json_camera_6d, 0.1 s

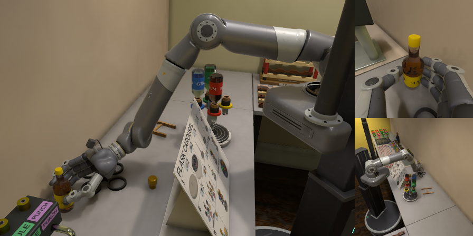R -335 218 840, -73 59 -35, -63 -38 68, 46, tips 0 -38 177, 30 28 179, 0 32 179, -30 30 179. Base. Camera 660, 3 -88 -47
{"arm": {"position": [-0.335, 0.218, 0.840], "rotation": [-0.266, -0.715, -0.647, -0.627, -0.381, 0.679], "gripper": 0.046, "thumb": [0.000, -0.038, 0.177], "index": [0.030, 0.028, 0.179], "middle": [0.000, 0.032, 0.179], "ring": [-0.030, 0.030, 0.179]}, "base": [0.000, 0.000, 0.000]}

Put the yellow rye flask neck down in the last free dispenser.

{"arm": {"position": [-0.335, 0.215, 0.838], "rotation": [-0.266, -0.715, -0.647, -0.627, -0.381, 0.679], "gripper": 0.028, "thumb": [0.000, 0.005, 0.158], "index": [0.030, 0.012, 0.172], "middle": [0.000, 0.011, 0.172], "ring": [-0.030, 0.010, 0.172]}, "base": [0.000, 0.000, 0.000]}
